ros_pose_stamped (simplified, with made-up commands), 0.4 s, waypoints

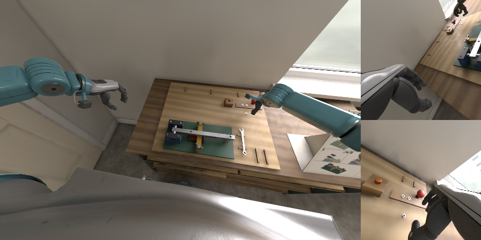R 591 -314 72, 0 0 -100, 91 -42 0, 29, tips 16 15 109, 16 75 108, 6 43 74. L 411 320 199, 0 0 -100, -94 34 0, 33, tips 15 -23 124, 23 -70 126, 7 -71 126. Base. Camera 130 12 587, 53 9 -84, 17 -99 0
right_pose: {position: {x: 0.5910, y: -0.3145, z: 0.0715}, orientation: {x: -0.843, y: -0.538, z: 0.001, w: 0.001}}
right_gripper: {position: 0.0286}
right_thumb: {thumb_x: 0.0159, thumb_y: 0.0154, thumb_z: 0.1090}
right_index: {index_x: 0.0163, index_y: 0.0747, index_z: 0.1080}
right_middle: {middle_x: 0.0062, middle_y: 0.0435, middle_z: 0.0745}
left_pose: {position: {x: 0.4110, y: 0.3204, z: 0.1993}, orientation: {x: -0.574, y: 0.819, z: -0.001, w: 0.001}}
left_gripper: {position: 0.0333}
left_thumb: {thumb_x: 0.0151, thumb_y: -0.0226, thumb_z: 0.1244}
left_index: {index_x: 0.0235, index_y: -0.0704, index_z: 0.1257}
left_middle: {middle_x: 0.0067, middle_y: -0.0713, middle_z: 0.1257}
base: {forward: 0.0000, left: 0.0000, turn_left: 0.000}

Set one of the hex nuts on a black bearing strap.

right_pose: {position: {x: 0.5946, y: -0.3145, z: 0.0716}, orientation: {x: -0.760, y: -0.649, z: 0.002, w: 0.000}}
right_gripper: {position: 0.0086}
right_thumb: {thumb_x: 0.0173, thumb_y: 0.0291, thumb_z: 0.1062}
right_index: {index_x: 0.0184, index_y: 0.0607, index_z: 0.1082}
right_middle: {middle_x: 0.0061, middle_y: 0.0435, middle_z: 0.0741}
left_pose: {position: {x: 0.4111, y: 0.3206, z: 0.1992}, orientation: {x: -0.575, y: 0.818, z: -0.001, w: 0.001}}
left_gripper: {position: 0.0331}
left_thumb: {thumb_x: 0.0150, thumb_y: -0.0223, thumb_z: 0.1244}
left_index: {index_x: 0.0234, index_y: -0.0704, index_z: 0.1257}
left_middle: {middle_x: 0.0066, middle_y: -0.0715, middle_z: 0.1257}
